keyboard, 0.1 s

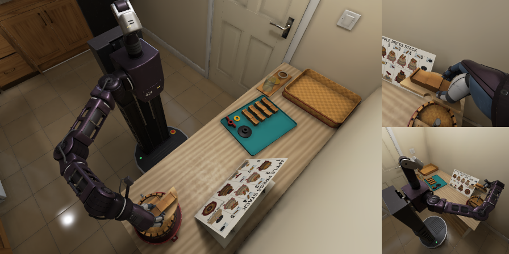R -127 718 116, 34 88 33, 70 0 -71, 24, tips 12 20 105, 20 56 105, 5 56 105, -9 36 47, -18 35 43. Base. Camera 1066, -2 85 53, 100 2 0

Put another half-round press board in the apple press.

> w1 x15 B -1 -8 -1.0
